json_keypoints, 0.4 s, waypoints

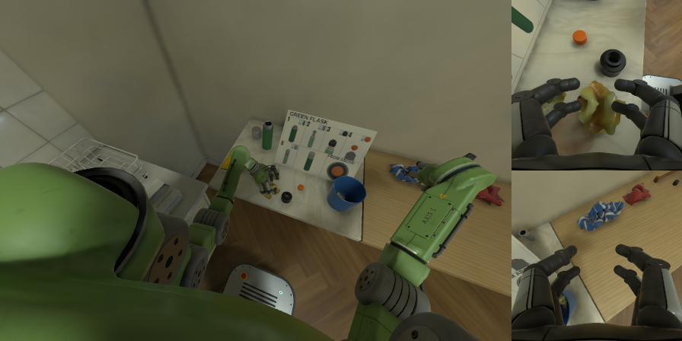R 607 -429 293, 60 -37 -71, -53 -85 0, 56, tips 18 -36 147, 18 36 146, -18 35 146, -18 -35 146. L 536 87 56, 10 -64 -76, -99 -13 -2, 44, tips 18 30 131, 18 -30 131, -18 -30 131, -18 30 131. Base. Camera 101 25 798, 54 20 -82, 35 -94 0
{"right": {"points": [535.4, -383.8, 378.1, 627.3, -396.8, 293.2, 587.2, -460.8, 293.1], "thumb": [18.4, -36.1, 146.9], "index": [18.4, 35.5, 146.5], "middle": [-18.4, 35.5, 146.5], "ring": [-18.4, -35.5, 146.5]}, "left": {"points": [523.4, 164.0, 147.2, 503.8, 82.6, 55.4, 567.4, 91.0, 56.8], "thumb": [18.4, 30.2, 130.7], "index": [18.4, -29.9, 130.7], "middle": [-18.4, -29.6, 130.7], "ring": [-18.4, 29.9, 130.8]}, "base": [0.0, 0.0, 0.000]}

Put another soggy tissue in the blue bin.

{"right": {"points": [535.4, -383.9, 378.0, 627.4, -396.7, 293.1, 587.1, -461.0, 293.0], "thumb": [18.4, -35.8, 146.1], "index": [18.4, 35.7, 146.6], "middle": [-18.4, 35.7, 146.6], "ring": [-18.4, -35.7, 146.6]}, "left": {"points": [544.4, 154.3, 128.1, 496.2, 95.1, 30.1, 558.3, 78.8, 30.4], "thumb": [18.4, 29.4, 130.3], "index": [18.4, -30.5, 130.2], "middle": [-18.4, -29.5, 130.2], "ring": [-18.4, 30.3, 130.5]}, "base": [-0.1, 0.0, 0.000]}
